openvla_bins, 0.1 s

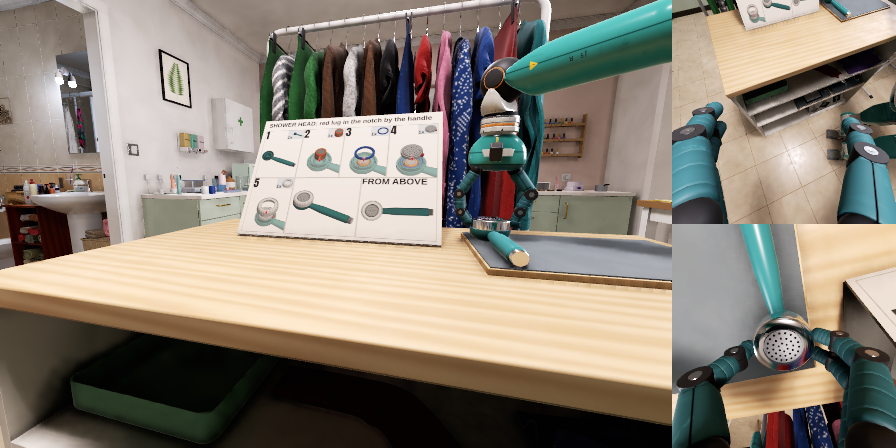R 285 -11 542, 0 98 19, -90 -8 43, 60, tips 0 -40 145, 12 37 146, -12 36 146. L -421 -112 45, 46 56 69, 75 16 -64, 126, tips 0 75 145, 12 -74 147, -12 -74 147. Base. Head -45 9. Camera 984, 0 -99 -15

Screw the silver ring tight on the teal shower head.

128 128 128 128 128 128 91 128 128 128 128 128 128 128 128 128 128 128 128 128 128 128 255 128 128 128 128 128 128 128 128 128 128 128 128 128 128
